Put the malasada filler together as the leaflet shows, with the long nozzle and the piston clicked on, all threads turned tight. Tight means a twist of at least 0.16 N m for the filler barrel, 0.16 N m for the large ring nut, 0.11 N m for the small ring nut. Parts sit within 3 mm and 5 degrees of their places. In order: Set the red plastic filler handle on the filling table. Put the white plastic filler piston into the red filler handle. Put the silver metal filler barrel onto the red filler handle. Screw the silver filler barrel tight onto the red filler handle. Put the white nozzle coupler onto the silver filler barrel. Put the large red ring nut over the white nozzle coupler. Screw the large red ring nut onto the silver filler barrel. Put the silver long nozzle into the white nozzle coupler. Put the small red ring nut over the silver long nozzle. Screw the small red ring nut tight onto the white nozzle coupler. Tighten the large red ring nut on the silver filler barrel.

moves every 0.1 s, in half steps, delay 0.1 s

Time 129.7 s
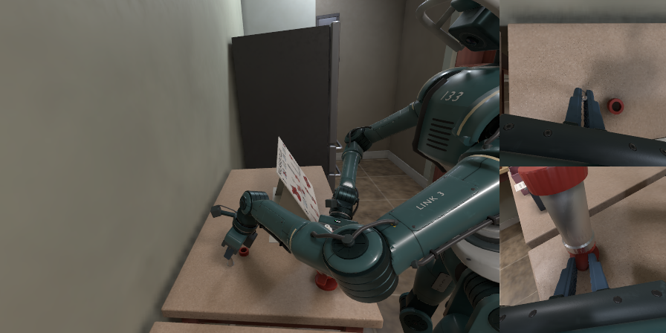C521 R544627381458550425413501549019e601572485 L473622395456588519539500592006e532565319

L578442480499468494500
L581442482500468496500e498486484
L580442480500468496500
L580442480500468496500
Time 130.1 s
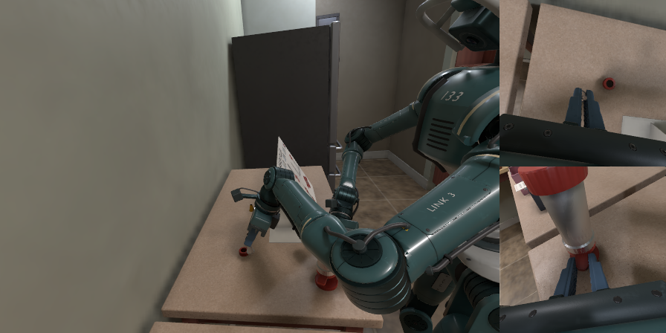C521 R544627381458550425413501549019e601572485 L489609391456589509517498599006e533563313

L580442480498466498500
L582442480498466498500e485472511
L583440482500466498500e477450514
L580440480498466498500e474438519
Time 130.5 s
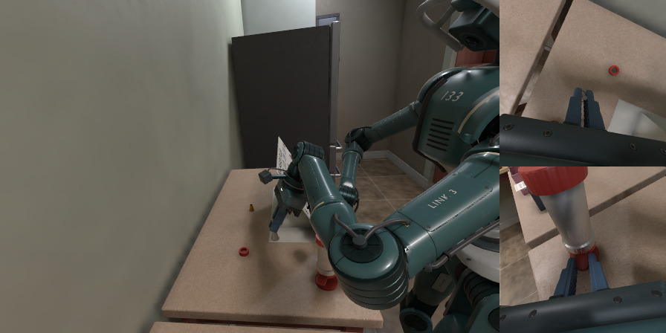C521 R544627381458550425413501549019e601572485 L507596387456590498492498600006e531559313

L582442480498468500500e474434525
L585444482498468502500e475420533
L585448482498466502500e478402540
L584466480498468500500e484408542
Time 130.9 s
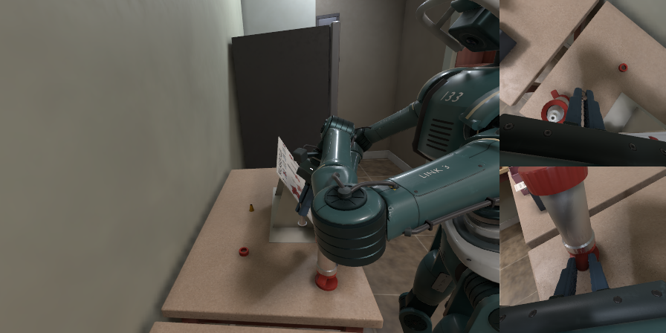C521 R544627381458550425413501549019e601573485 L526583382457589487468498595006e526544318

L578488480496472500500e492432547
L553508487496480502500e493458535
L527520493498490500500e498478520
L512518497e501488508
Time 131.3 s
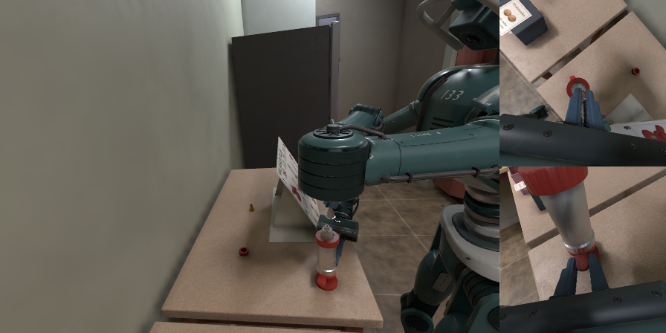C521 R544627381458550425413501549019e601572484 L541579378458588477450499587006e523529327

Le500492500
hold
hold
L486502497e503488492
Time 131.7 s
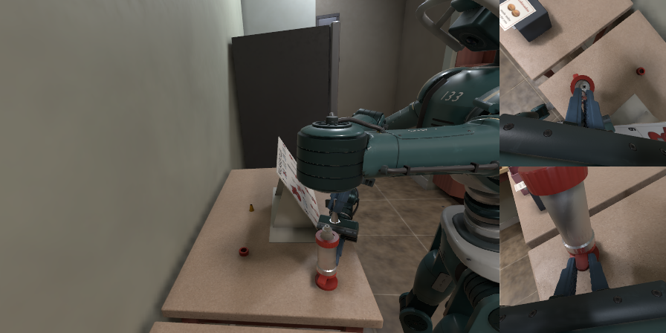C521 R544627381458550425413501549019e601572485 L542582378459588476449500586006e523527328

L475502494e504476480
L477502492e506476483
L484502496e503484486
L492508499e501486494
